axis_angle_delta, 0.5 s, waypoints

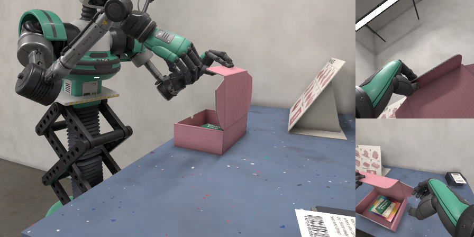R 642 -144 1022, -7 58 -81, 99 14 1, 35, tips 15 22 124, 21 72 126, 4 71 125, -12 72 122, -27 75 109. L 635 101 1023, 98 0 -19, -19 0 -98, 0, tips 15 -39 124, 20 -52 126, 5 -52 124, -13 -52 122, -27 -52 110. Base. Camera 1057 -741 1089, -57 78 -25, 80 59 1

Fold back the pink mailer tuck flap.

right position: 0.1 0.1 0.0; rotation: -0.73 0.69 -0.04 0.1; gripper: 3.5; thumb: 0.0 0.0 0.0; index: 0.0 0.0 0.0; middle: 0.0 0.0 0.0; ring: 0.0 0.0 0.0; little: 0.0 0.0 0.0
left position: 0.2 0.1 -1.2; rotation: 0.01 -1.00 0.00 5.1; thumb: 0.1 -1.0 -0.3; index: 0.0 0.7 -0.2; middle: 0.0 0.2 0.0; ring: 0.1 0.2 -0.1; little: 0.0 0.1 0.0
base: 0.0 0.0 0.0
